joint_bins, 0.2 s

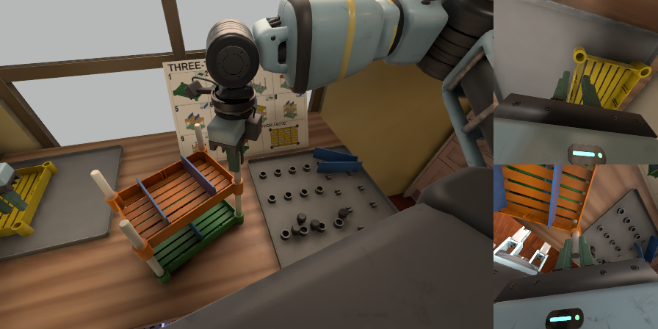R joints 123 37 -104 111 106 -83 25, 408 -146 225, 0 0 -100, 73 -69 0, 14. L joints 95 28 -94 37 -88 81 0, 630 362 76, 1 0 -100, 15 99 0, 24. Torso joints 504. Base. Camera 106 -33 546, 64 -29 -71, -41 -91 0

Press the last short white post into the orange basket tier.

124 129 126 129 123 131 129 0 128 128 128 128 128 128 128 56 128 128 128 128
